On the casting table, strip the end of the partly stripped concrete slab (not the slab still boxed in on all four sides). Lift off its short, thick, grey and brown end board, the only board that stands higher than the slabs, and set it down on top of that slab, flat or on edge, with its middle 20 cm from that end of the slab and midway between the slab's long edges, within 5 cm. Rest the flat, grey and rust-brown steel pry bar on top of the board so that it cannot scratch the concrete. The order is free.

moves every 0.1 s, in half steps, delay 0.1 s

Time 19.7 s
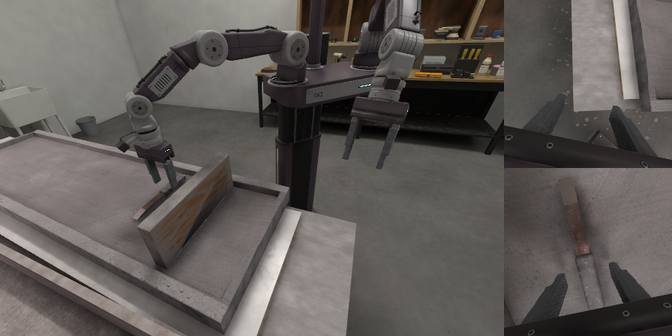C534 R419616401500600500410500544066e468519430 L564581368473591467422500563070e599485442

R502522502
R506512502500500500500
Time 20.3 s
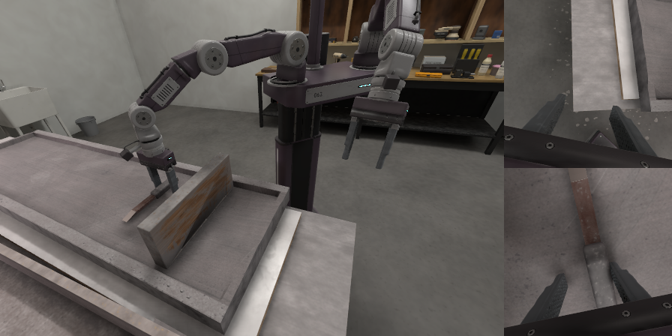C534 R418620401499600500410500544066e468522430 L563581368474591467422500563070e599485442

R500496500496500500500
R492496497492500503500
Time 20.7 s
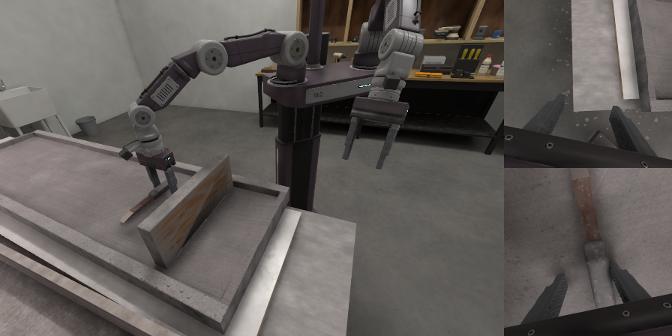C534 R417620401498600497410500544066e468522431 L564581368474591467422500563070e599485442

R477492494483500509500
R482494497486500507500
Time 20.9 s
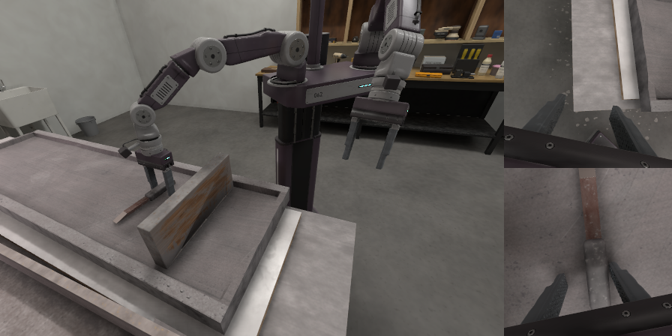C534 R414620399495599490410500544066e467520432 L564581368473591467422500563070e599485442

R490496499
hold
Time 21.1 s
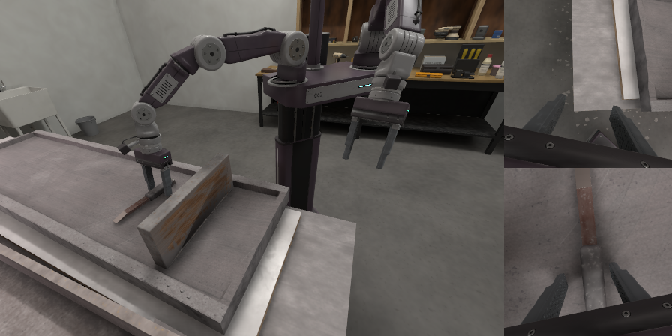C534 R412620399492599485410500544066e466519434 L564581368473591467422500563070e599485442

hold
hold
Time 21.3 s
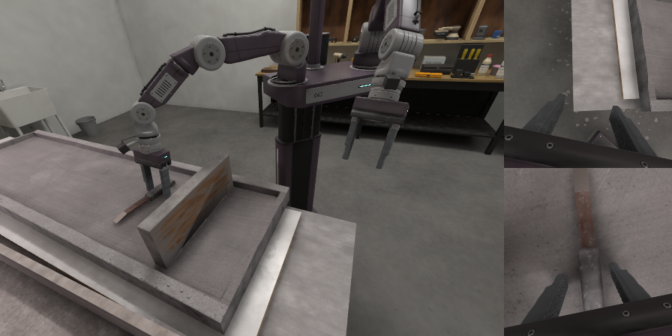C534 R412620399492599485410500544066e466519434 L563581368473591467422500563070e599485442

R496496496500506500488
R489498491500514500500
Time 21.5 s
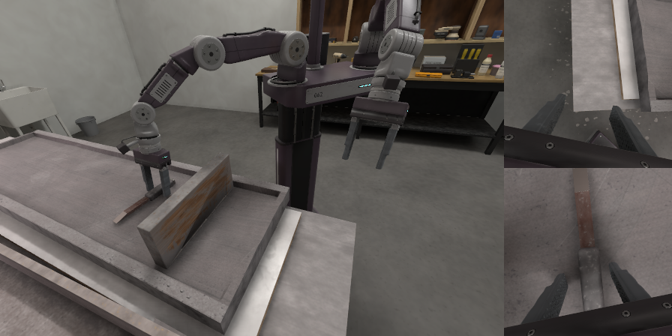C534 R412620398492599485410500544066e466519434 L563581368473591467422500563070e599485442

R485500489500518500500
R485498491500516500500
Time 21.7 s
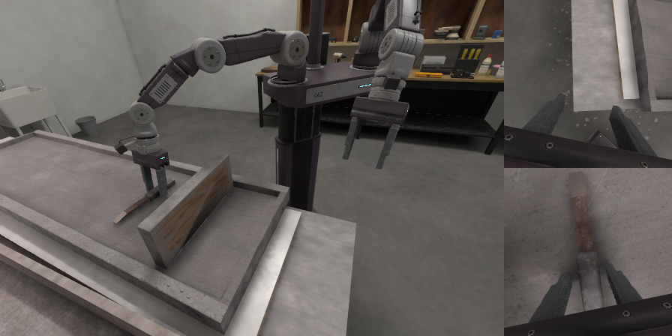C534 R410620397492599485412500548054e466522433 L564581368473591467422500563070e599485442

R494498494498510500500
hold
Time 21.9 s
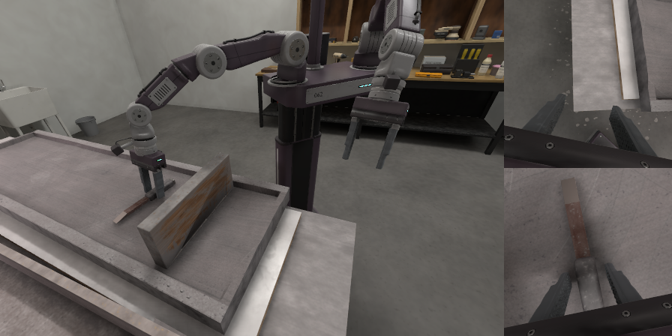C534 R408620396491599486416500554054e466527433 L564581368473591467422500563070e599485442

hold
R502496504
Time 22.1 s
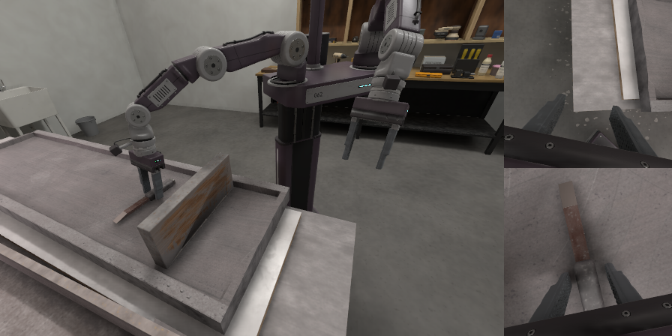C534 R408620396491598485416500555054e466526433 L563581368473591467422500563070e599485442

hold
hold
